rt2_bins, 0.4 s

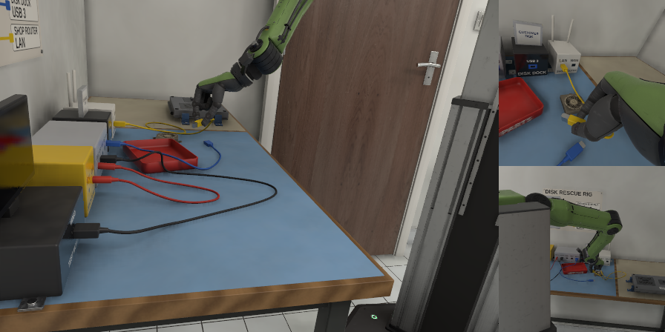R 291 -635 66, 34 -5 -94, 13 -99 10, 1, tips 16 35 125, 16 58 126, 6 45 63, -10 42 57. Base. Camera 970 -15 268, -78 -53 -33, -58 81 10

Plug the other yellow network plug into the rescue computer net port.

0 149 144 127 150 134 199 255 128 130 127 129 126 127 128 128 128 128 128 127 128 128 128
